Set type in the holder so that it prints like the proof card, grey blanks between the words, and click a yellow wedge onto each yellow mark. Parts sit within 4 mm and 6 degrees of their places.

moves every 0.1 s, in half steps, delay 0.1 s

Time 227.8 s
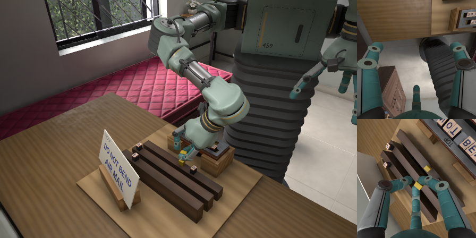C535 R503633393455586523576550459015t500481646i512505648m487506648e492562435 L592583384500600500405500530142t500582647i571459647m429459647e662527393

R473558476498492499500
R486560487
R497544497
R499528502
R501514503
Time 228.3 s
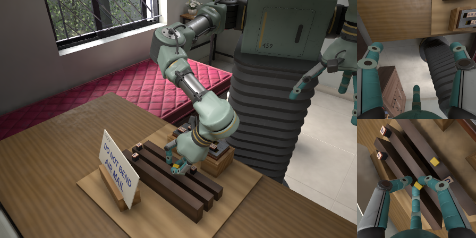C535 R498644388455587521578550462015t500481646i512505648m487506648e493567435 L592583384500600500405500530142t500582647i571459647m429459647e662527393

R501504503
hold
hold
R501504503
R501508503497500501500
R503510503497502503500
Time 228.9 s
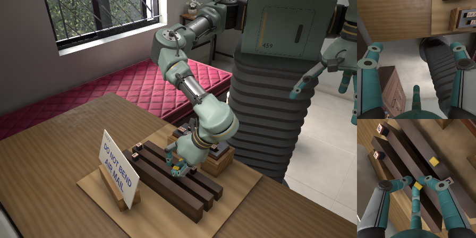C535 R498645388455587521578550462015t500481646i512505648m487506648e493569435 L592583384500600500405500530142t500582647i571459647m429459647e662527393

R501508503
R501506503
R501504503499500502500
R501500503
hold
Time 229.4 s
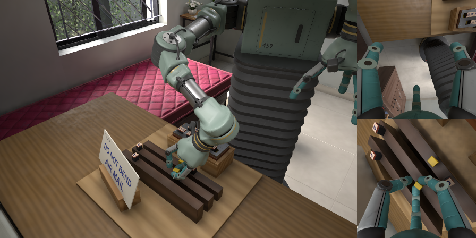C535 R499648388454587520577550461015t500481646i512505648m487506648e494571435 L592583384500600500405500530142t500582647i571459647m429459647e662527393

hold
Ri505503500m496503500
hold
Rm496502499
Ri504503500m496502499
Ri502502499m496503499
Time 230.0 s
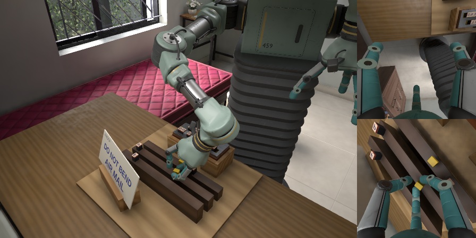C535 R499648389454586520577550461021t500481646i517508647m484508648e494571435 L592583384500600500405500530142t500582647i571459647m429459647e662527393

hold
hold
Ri500501500
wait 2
R500482504
R502468505499494497500
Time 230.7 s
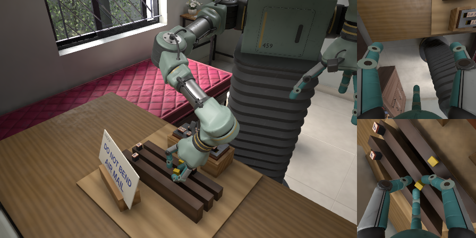C535 R499648389454586520577550461026t500481647i518510647m480511647e494571435 L592583384500600500405500530142t500582647i571459647m429459647e662527393

R503462512497468488500
R504468521495436476500
R504476532495412465500
R504484536499400461500
R506490537505394459500
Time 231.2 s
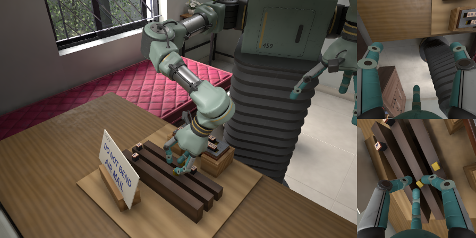C535 R499642391460592504591540486026t500481647i518510647m480511647e483566443 L592583384500600500405500530142t500582647i571459647m429459647e662527393

R507494534510394461500
R509498530517400466500
R509502525520408469500
R507508520519422476500
R506510516516438483500
